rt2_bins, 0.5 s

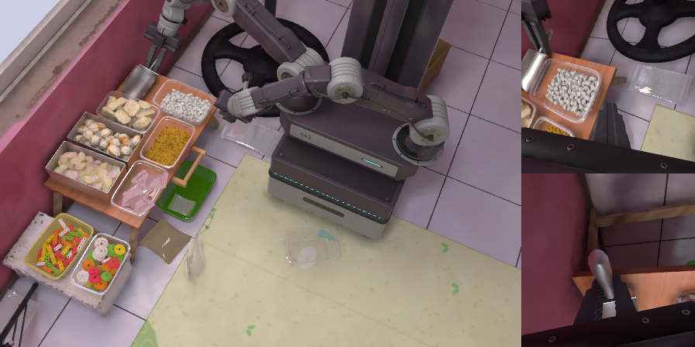R 58 -698 226, 49 -18 -85, -1 98 -21, 17. L 157 -379 305, -32 -47 -82, -16 88 -45, 0. Camera 1182 156 1835, -49 -19 -85, -43 90 4

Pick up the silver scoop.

0 132 127 136 122 130 133 255 129 128 128 128 128 128 255
